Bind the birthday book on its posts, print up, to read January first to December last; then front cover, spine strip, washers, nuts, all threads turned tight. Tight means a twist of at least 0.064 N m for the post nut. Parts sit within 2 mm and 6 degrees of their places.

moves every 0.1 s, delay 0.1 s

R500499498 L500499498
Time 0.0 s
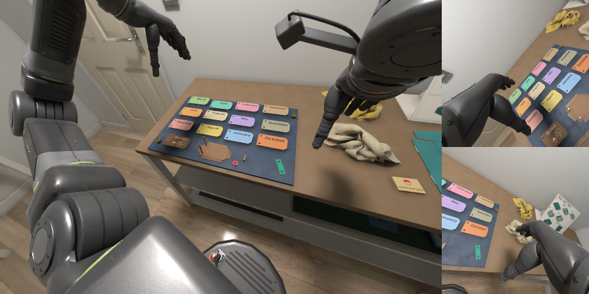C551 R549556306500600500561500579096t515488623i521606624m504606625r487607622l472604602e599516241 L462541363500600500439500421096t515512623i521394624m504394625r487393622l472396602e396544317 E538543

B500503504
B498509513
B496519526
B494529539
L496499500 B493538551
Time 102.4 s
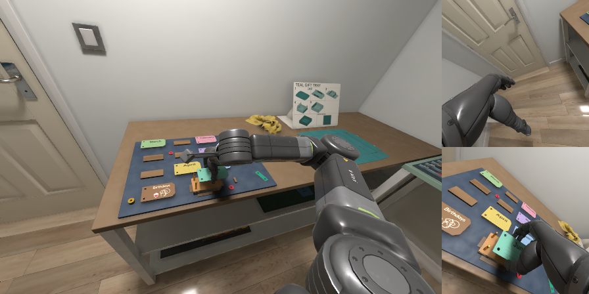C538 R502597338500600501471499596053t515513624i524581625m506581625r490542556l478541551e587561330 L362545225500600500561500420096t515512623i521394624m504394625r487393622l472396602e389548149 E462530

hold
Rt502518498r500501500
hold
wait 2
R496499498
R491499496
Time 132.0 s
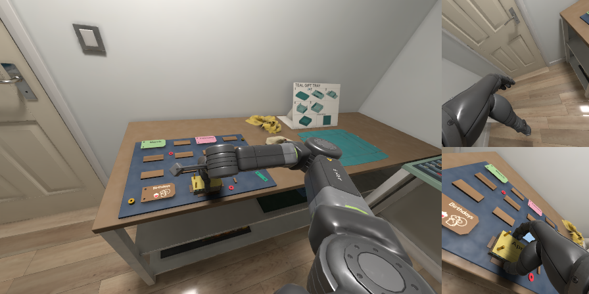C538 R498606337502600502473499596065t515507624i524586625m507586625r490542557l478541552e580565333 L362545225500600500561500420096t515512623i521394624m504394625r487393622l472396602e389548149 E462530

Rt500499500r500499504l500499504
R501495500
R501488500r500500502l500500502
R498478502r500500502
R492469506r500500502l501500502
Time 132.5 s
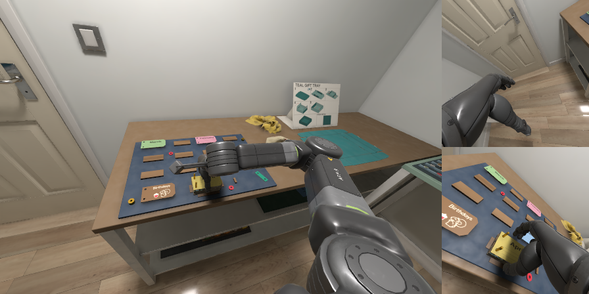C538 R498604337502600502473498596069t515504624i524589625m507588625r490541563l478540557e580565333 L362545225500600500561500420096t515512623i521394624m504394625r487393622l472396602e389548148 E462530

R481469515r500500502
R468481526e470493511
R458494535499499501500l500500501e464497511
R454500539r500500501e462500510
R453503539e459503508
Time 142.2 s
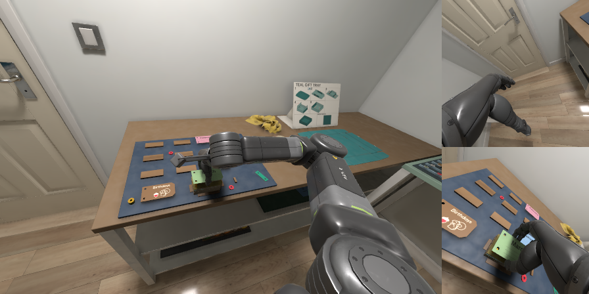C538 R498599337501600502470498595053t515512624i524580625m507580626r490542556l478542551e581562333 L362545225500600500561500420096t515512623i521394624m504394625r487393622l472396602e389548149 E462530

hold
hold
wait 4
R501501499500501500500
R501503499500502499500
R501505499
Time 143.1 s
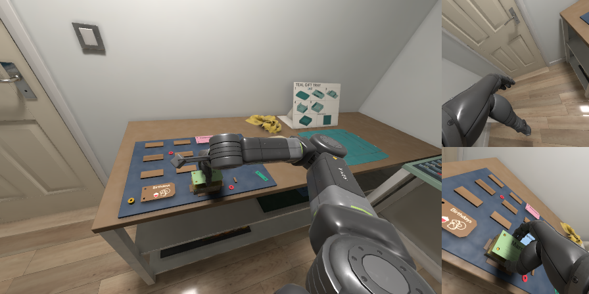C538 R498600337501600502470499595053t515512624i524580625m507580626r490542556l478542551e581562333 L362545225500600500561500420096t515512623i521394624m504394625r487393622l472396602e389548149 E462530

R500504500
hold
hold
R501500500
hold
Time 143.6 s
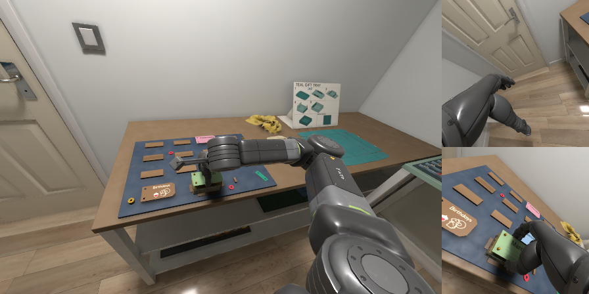C538 R498601337502600502471499596053t514512624i524580625m507580626r490542556l478542551e580563333 L362545225500600500561500420096t515512623i521394624m504394625r487393622l472396602e389548149 E462530

hold
hold
Rt502519498
hold
hold
R501503500
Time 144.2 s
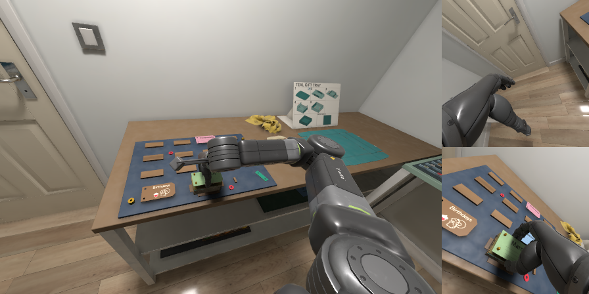C538 R498602337502600502471499596053t515512624i524580625m507580626r490542556l478542551e581563333 L362545225500600500561500420096t515512623i521394624m504394625r487393622l472396602e389548149 E462530

R501506500501501499500
R500509500501501498500
R500508500501501498500
hold
hold
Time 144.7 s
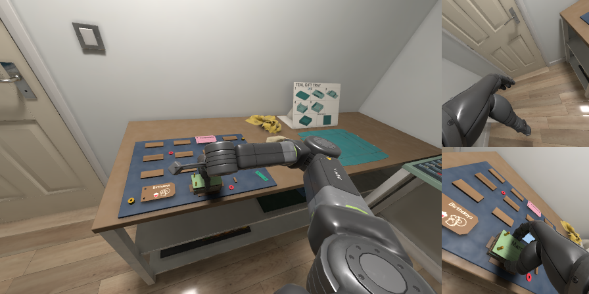C538 R498605337504600503472498596053t515512624i524580625m507580626r490542556l478542551e579565333 L362545225500600500561500420096t515512623i521394624m504394625r487393622l472396602e389548149 E462530

R501500500
hold
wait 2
Rt502514499i499494500m499493499
Rt500505500i500498500m500498500
Rt500499500i500501500m500501500
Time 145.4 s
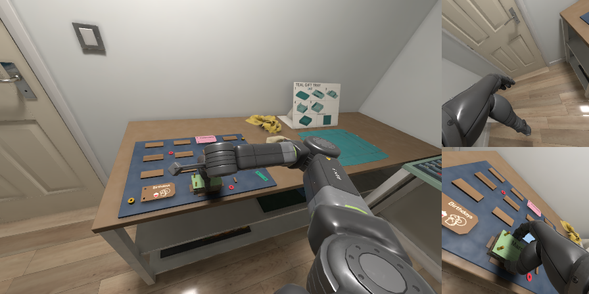C538 R498605337504600503472498596053t515512624i524580625m507580625r490542556l478542551e579565333 L362545225500600500561500420096t515512623i521394624m504394625r487393622l472396602e389548149 E462530

Rt500499500i500501500m500501500
Rt500498500i500502500m500502500
Rt500498500i500503500m500502500
Rt500495500i500506500m500506500r500499501l500499501
Rt500495500i500506500m500506500r501497503l501498503
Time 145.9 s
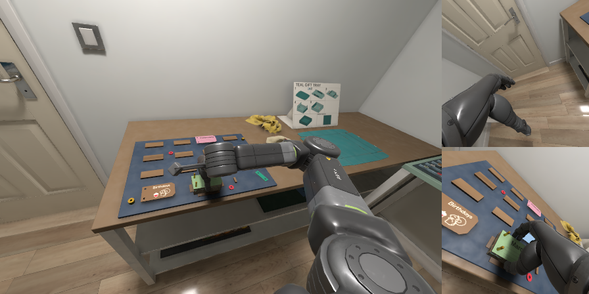C538 R498605337504600503472498596059t515509625i524583625m507583626r490542556l478541551e579565333 L362545225500600500561500420096t515512623i521394624m504394625r487393622l472396602e389548149 E462530

Rr500498506l501498505
hold
R501498500r500500503
R501492500r500500502l500500502
R501485501r500500502
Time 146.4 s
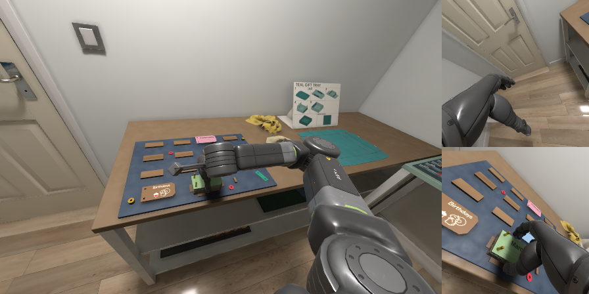C538 R498605337504600503472498596069t515505625i524588625m507588626r490540562l479539556e579565333 L362545225500600500561500420096t515512623i521394624m504394625r487393622l472396602e389548149 E462530

R500474507r500500502l500500502
R499470515r500500502
R498476532r500500502l501500502e504488500
R497489547r500500502e506493498
R496498557500500501500e505498498
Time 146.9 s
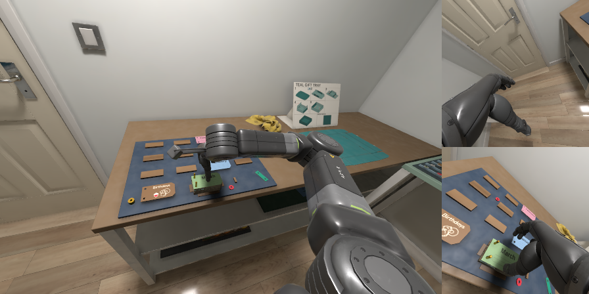C538 R497595343504600503472498596069t515504625i524588625m507588626r490540565l478539559e579561334 L362545225500600500561500420096t515512623i521394624m504394625r487393622l472396602e389548149 E462530

R496501559500499502500e501501499
R496505558500499502500e497503501
R495506558e493503503
R495508558500500502500
R496509557
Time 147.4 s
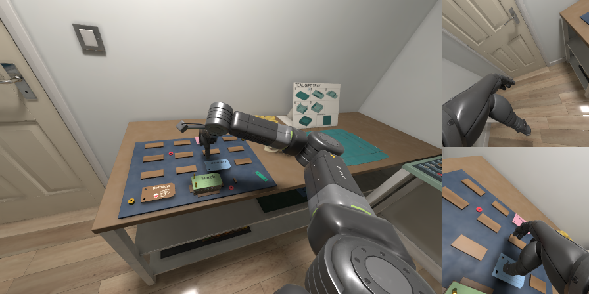C538 R495596370503600502472499596069t515504625i524588625m507588626r490540566l479539560e578561334 L362545225500600500561500420096t515512623i521394624m504394625r487393622l472396602e389548148 E462530

R496509558
R495509557501499501500
R495509554501499502500
R496508548
R497506536
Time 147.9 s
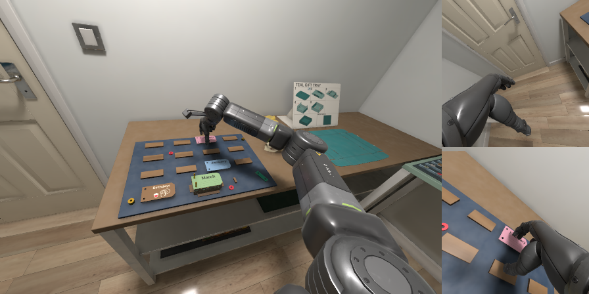C538 R493600397501600501471499596069t515504625i524588625m507588626r490540566l479539560e569563337 L362545225500600500561500420096t515512623i521394624m504394625r487393622l472396602e389548148 E462530

R498503524501500501500
R499501512
hold
hold
R500500499500500500500
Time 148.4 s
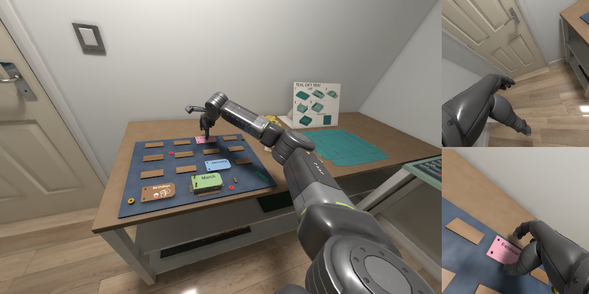C538 R492602409500600501471498596069t515504625i524588625m507588626r490540566l479539560e563564338 L362545225500600500560500420096t515512623i521394624m504394625r487393622l472396602e389548148 E462530

hold
hold
R501499499
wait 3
R501504499
R501509499e501500500
R501515499
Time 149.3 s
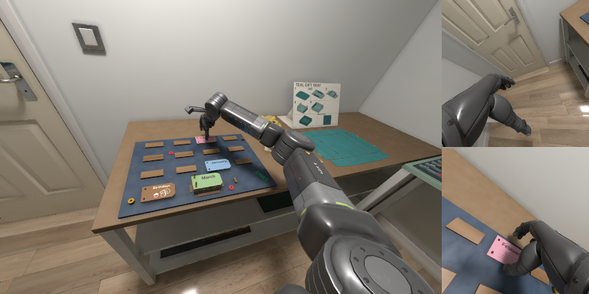C538 R492603408500600501471499596069t515504625i524588625m507588626r490540566l479539560e563564338 L362545225500600500561500420096t515512623i521394624m504394625r487393622l472396602e389548148 E462530

R501516500
R501516499
R501513500
R501508499
hold
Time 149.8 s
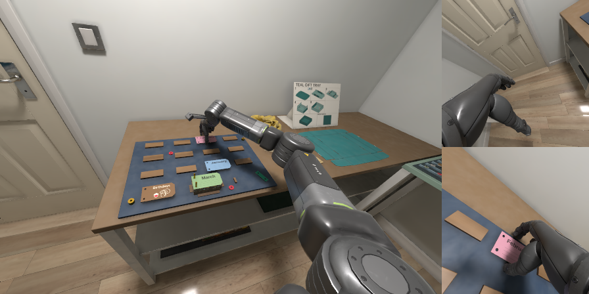C538 R492610408500600501471499596069t515504625i524588625m507588626r490540566l479539560e563566337 L362545225500600500561500420096t515512623i521394624m504394625r487393622l472396602e389548148 E462530

hold
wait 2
Rt500502500i500497500m500497500
Rt500508500i500491500m500492500
Rt500511500i500487500m500488500
Rt500511500i500489500m500489500
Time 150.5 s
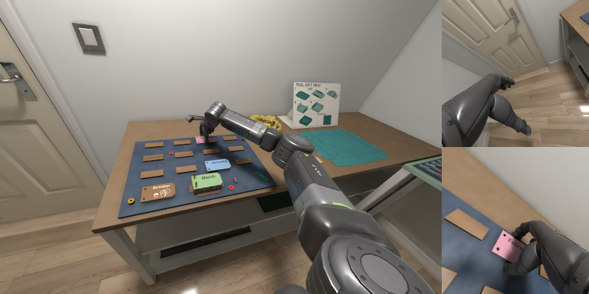C538 R492611408500600501471499596064t515506625i524585625m507585626r490540566l479539560e563567337 L362545225500600500561500420096t515512623i521394624m504394625r487393622l472396602e389548148 E462530

Rt500498500i500501500m500498500
Rt501506500i499499500m499498499r500500499
Rt501514499i499496500m499496498r500500497l500500497
Rt501520498i499491499m499493498
R501498500t501517498m500492498r500500497l501500497
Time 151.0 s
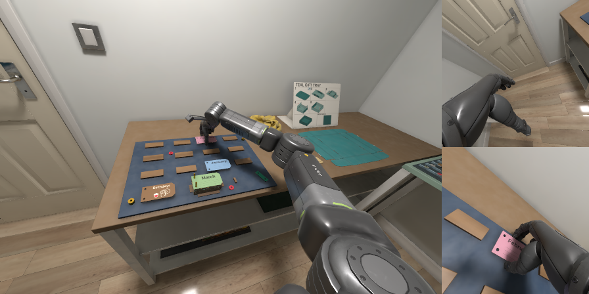C538 R492611408500600501471499596054t515511625i523580626m506580626r490540565l479539559e563567337 L362545225500600500561500420096t515512623i521394624m504394625r487393622l472396602e389548148 E462530

R501492500t501518498i499489499m500490498r500500497l501501497
R501485499
R501476493r500500497l500500498
R503471484r500500497l500500498
R506473468
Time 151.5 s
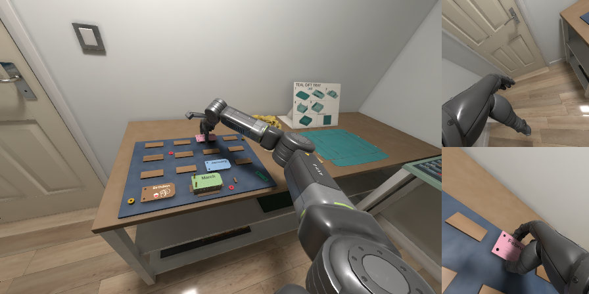C538 R492607408500600501471499596053t515511625i523579626m506579625r490540561l479540555e564565337 L362545225500600500561500420096t515512623i521394624m504394625r487393622l472396602e389548148 E462530

R508480455
R509487446r500501498l500501498e530494492
R510489443
R510491442
R509492442t500518497r499501499l500501499
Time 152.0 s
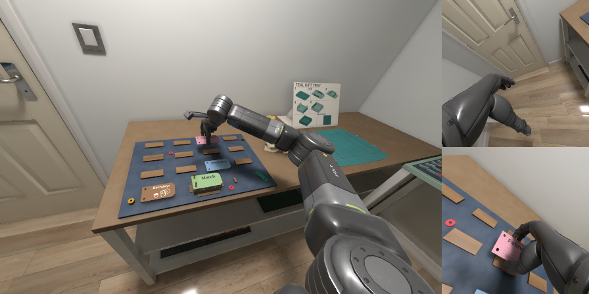C538 R495598388499600502471498596053t515511625i523579626m506579625r490540557l479541552e576562335 L362545225500600500560500420096t515512623i521394624m504394625r487393622l472396602e389548148 E462530

R509494442
R509496442
R510498441t501519498r500502499
R510499442e510495495
R509501445
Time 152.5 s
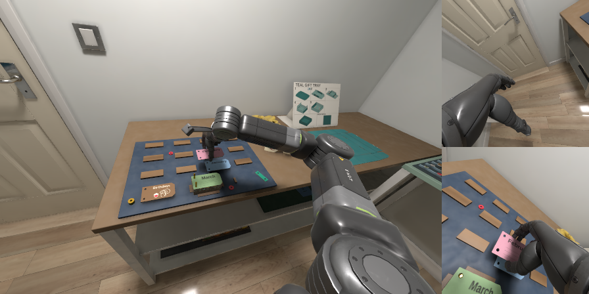C538 R499595360499600502471498596053t514511624i523579626m506579625r490542556l478542551e585561331 L362545225500600500561500420096t515512623i521394624m504394625r487393622l472396602e389548148 E462530

R508502451
R506505463
R504506475
R502504488
R501502495
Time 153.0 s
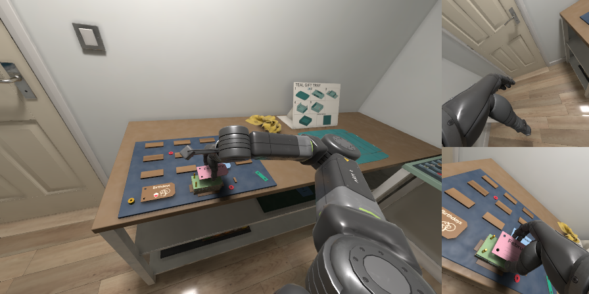C538 R502596340499600502471498596053t514511624i523579626m506579625r490543556l478542551e587560330 L362545225500600500561500420096t515512623i521394624m504394625r487393622l472396602e389548149 E462530

hold
hold
hold
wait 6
R496499499
R491499497500501501500
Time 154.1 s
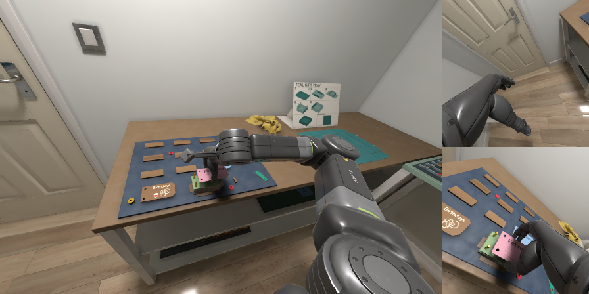C538 R502597338500600501471499596053t514511624i523579626m506579625r490543556l478542551e587561330 L362545225500600500561500420096t515512623i521394624m504394625r487393622l472396602e389548149 E462530

R489500497
R490502497500501501500
R494504498
R498504499
R501504500
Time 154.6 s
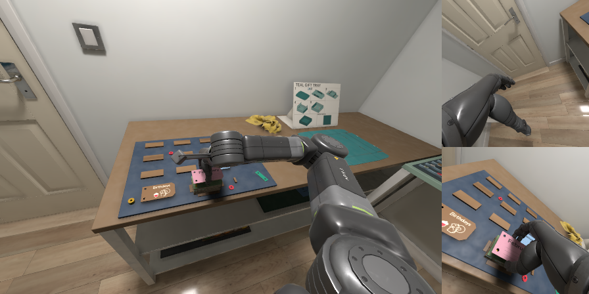C538 R498598337498600501472498596053t514511624i523579626m506579625r490543556l478542551e582562332 L362545225500600500561500420096t515512623i521394624m504394625r487393622l472396602e389548148 E462530

R501503500
hold
hold
R501500500
hold
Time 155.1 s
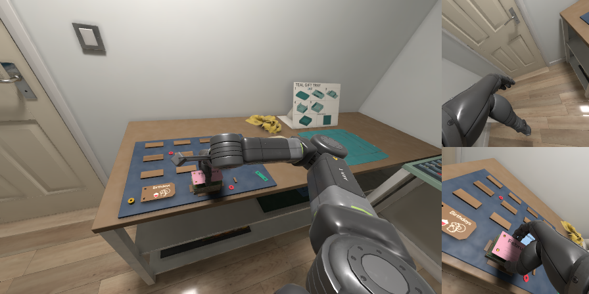C538 R498600337498600501472498596053t514511624i523579626m506579625r490543556l478542551e582563332 L362545225500600500561500420096t515512623i521394624m504394625r487393622l472396602e389548149 E462530

hold
hold
hold
R500501500
R500503500
R500504500
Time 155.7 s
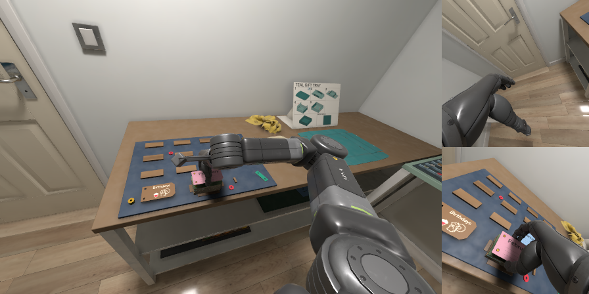C538 R498600337498600501472498596053t514511624i523579626m506579625r490543556l478542551e582563332 L362545225500600500561500420096t515512623i521394624m504394625r487393622l472396602e389548149 E462530

R501504500
hold
R501501500500500499500
hold
hold
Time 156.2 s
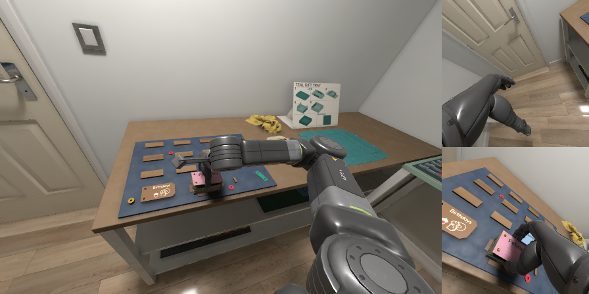C538 R498601337499600501472498596053t514511624i523579626m506579625r490543556l478542551e582563332 L362545225500600500561500420096t515512623i521394624m504394625r487393622l472396602e389548149 E462530

R501500500
hold
hold
R501497500
R501495500
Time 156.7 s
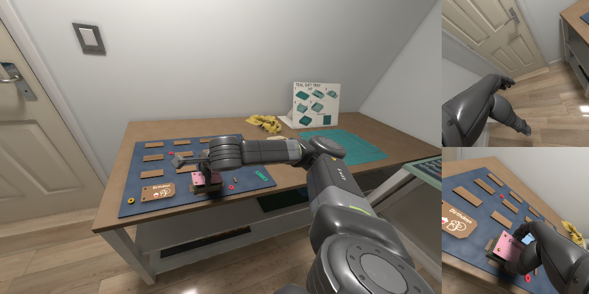C538 R498601337499600501472499596053t514511624i523579626m506579625r490543556l478542551e581563332 L362545225500600500561500420096t515512623i521394624m504394625r487393622l472396602e389548149 E462530

hold
hold
hold
R501500500
R501502500t503519498m500492499
R501503500
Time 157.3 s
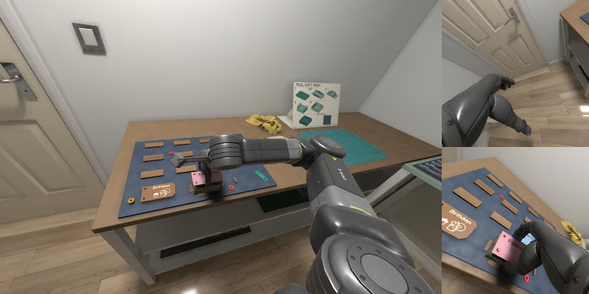C538 R498601337499600501472499596053t514511624i523579626m506579625r490543556l478542551e581563332 L362545225500600500561500420096t515512623i521394624m504394625r487393622l472396602e389548149 E462530

hold
hold
R501500500
hold
hold
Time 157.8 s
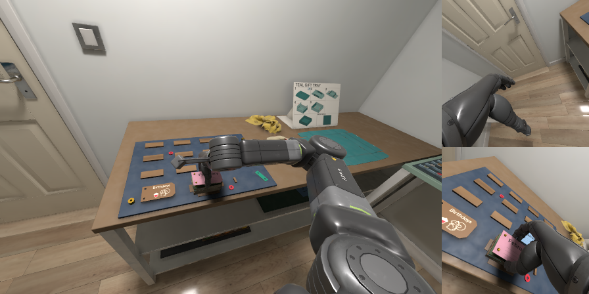C538 R498601337499600501472499596053t515511624i523579626m506579626r490543556l478542551e582564332 L362545225500600500561500420096t515512623i521394624m504394625r487393622l472396602e389548149 E462530

hold
hold
R500497500
R500495500
R500495500500499500500
hold
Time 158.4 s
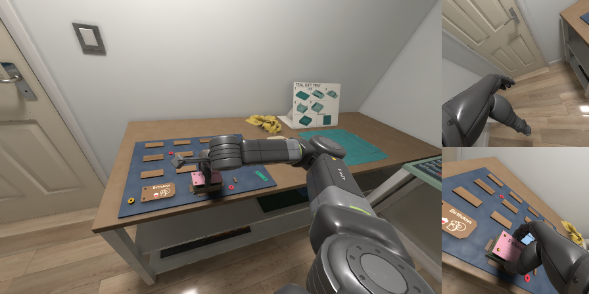C538 R498601337499600501472499596053t515511624i523579626m506579626r490543556l478542551e581563332 L362545225500600500561500420096t515512623i521394624m504394625r487393622l472396602e389548149 E462530

hold
Rt501519498i500491498
hold
hold
hold
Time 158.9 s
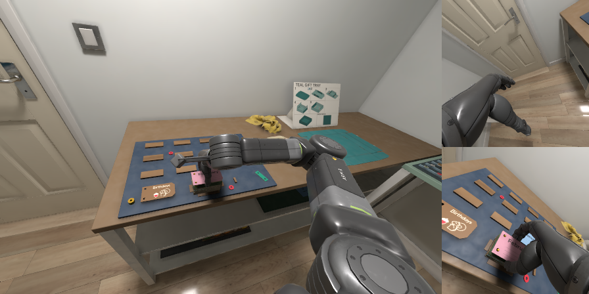C538 R498600337499600501471499596053t515511624i524579625m506579626r490543556l478542551e581563332 L362545225500600500561500420096t515512623i521394624m504394625r487393622l472396602e389548149 E462530

R501500499500500501500
R501501499
R502502500
R501502500
R501502500
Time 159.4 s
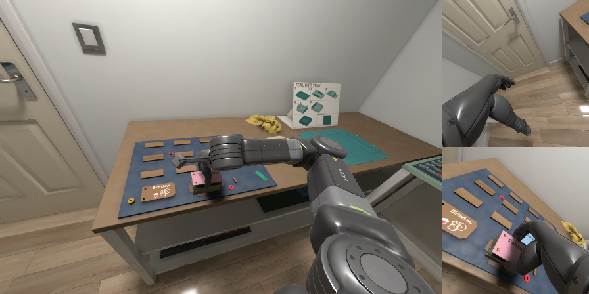C538 R498601337499600501471498596053t515511624i524579625m507579626r490543556l478542551e582563332 L362545225500600500561500420096t515512623i521394624m504394625r487393622l472396602e389548149 E462530

hold
hold
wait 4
R501497500
R501495500
R501495500
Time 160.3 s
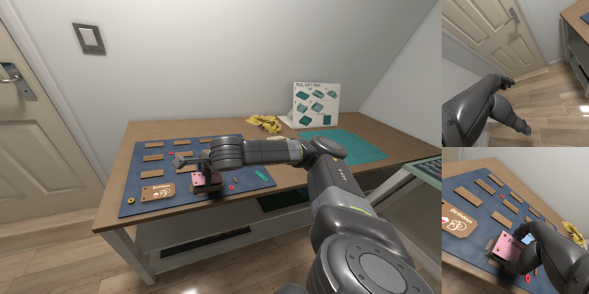C538 R498601337499600501471498596053t515511624i524579625m507579626r490543556l478542551e582563332 L362545225500600500561500420096t515512623i521394624m504394625r487393622l472396602e389548148 E462530

hold
R501500500
hold
R501502500
R501503500
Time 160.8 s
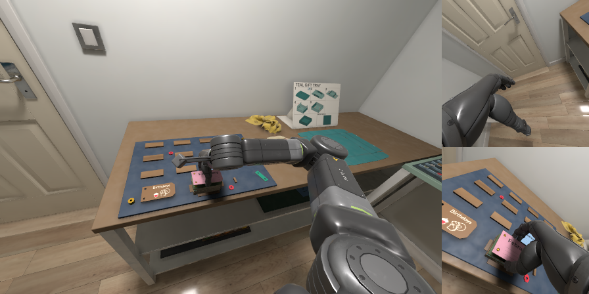C538 R498601337499600501471498596053t515511624i524579625m507579626r490543556l478542551e582563332 L362545225500600500561500420096t515512623i521394624m504394625r487393622l472396602e389548149 E462530

hold
hold
hold
hold
hold
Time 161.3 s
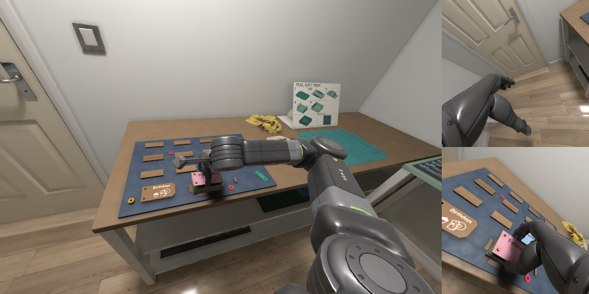C538 R498602337499600501471498596053t515511624i524579625m507579626r490543556l478542551e582564332 L362545225500600500561500420096t515512623i521394624m504394625r487393622l472396602e389548149 E462530

hold
hold
R500497500
R500495499
hold
hold
hold
R501499500
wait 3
R500500500501501496500
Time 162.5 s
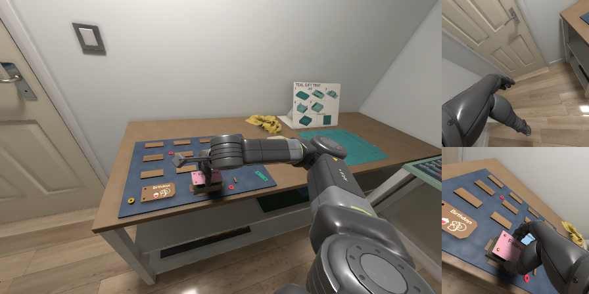C538 R498600337499600501471498596053t515511624i524579625m507579626r490543556l478542551e582563332 L362545225500600500561500420096t515512623i521394624m504394625r487393622l472396602e389548149 E462530

R499500499502501493500e484497507
R499502499502500493500
R500503500
R501503500500500499500
hold
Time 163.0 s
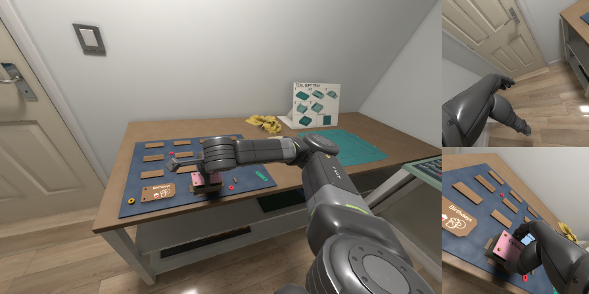C538 R497602337506600503471499596053t515511624i524579625m507579626r490543556l478542551e578563334 L362545225500600500561500420096t515512623i521394624m504394625r487393622l472396602e389548149 E462530

hold
hold
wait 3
R501497500
R501495500
R501495500
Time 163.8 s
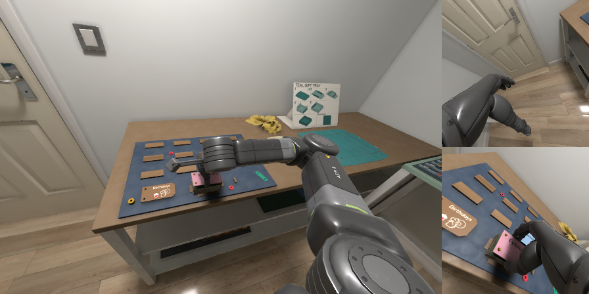C538 R497601337506600503472499596053t515511624i524579625m507579626r490543556l478542551e577563334 L362545225500600500561500420096t515512623i521394624m504394625r487393622l472396602e389548148 E462530

hold
hold
R501501500
R501502500
R501503500
R501502500
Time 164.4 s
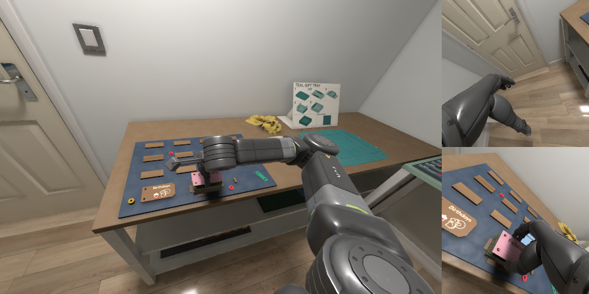C538 R497601337506600503472499596053t515511624i524579625m507579626r490543556l478542551e577563334 L362545225500600500561500420096t515512623i521394624m504394625r487393622l472396602e389548148 E462530

hold
hold
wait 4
R501502500
R501505500
R501507500500500499500
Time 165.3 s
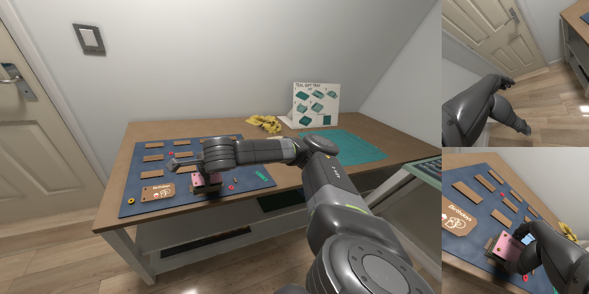C538 R497602337506600503472499596053t515511624i524579625m507579626r490543556l478542551e578563334 L362545225500600500561500420096t515512623i521394624m504394625r487393622l472396602e389548149 E462530

R501506500
hold
hold
R501500500
hold
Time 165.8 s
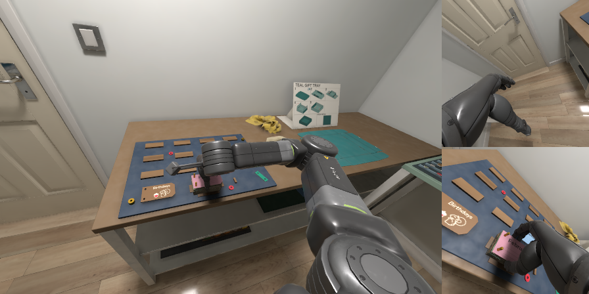C538 R498604337507600503472499596053t515511624i524579625m507579626r490543556l478542551e577564334 L362545225500600500561500420096t515512623i521394624m504394625r487393622l472396602e389548149 E462530

hold
Rt500510500i499495500m500496499
Rt500499500i500500501m500499500
Ri500501500m500501500
Rt500499500i500502500m500502500
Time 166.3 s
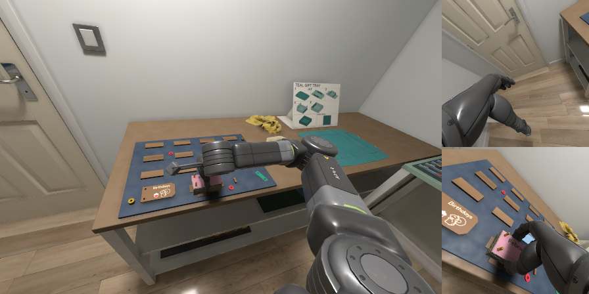C538 R498605337507600503472499596054t514510625i524579625m507579626r490543556l478542551e577564334 L362545225500600500561500420096t515512623i521394624m504394625r487393622l472396602e389548149 E462530

Rt500499500i500502499m500503500
Rt500498500i500503500m500503500
Rt500494500i500508500m500508500r500499504l500499503
Rt500496500r500499503
Rm500505499r500498507l501498506
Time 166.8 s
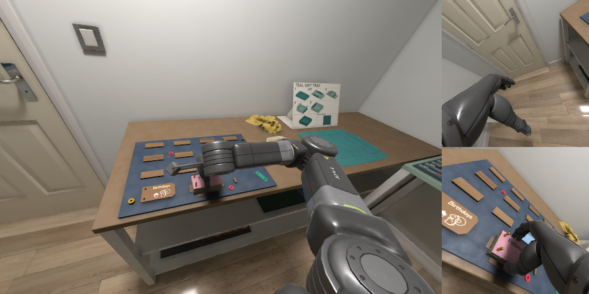C538 R498605337507600503472499596066t514505625i524586625m507586626r490542558l478541552e577564334 L362545225500600500561500420096t515512623i521394624m504394625r487393622l472396602e389548148 E462530

Rt501500500r500499504l500499504
R500495499l500500503
R501489499r500500502l500500502
R503480505r500500502
R507473514500500501500r500500502
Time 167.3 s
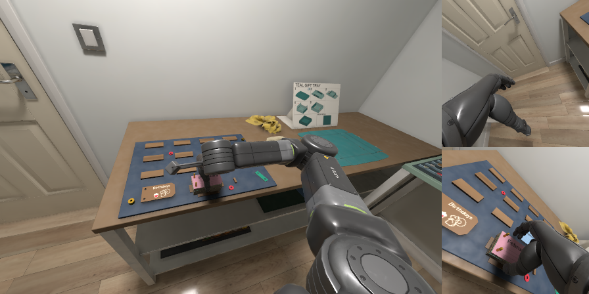C538 R497603337507600503472499596069t515504624i524589625m507589625r490541563l478540557e577564334 L362545225500600500561500420096t515512623i521394624m504394625r487393622l472396602e389548148 E462530

R512475528500500502500r500500502l501500501
R518487542499500503500
R521503549499500504500
R521515549499500505500l500499501
R517519540
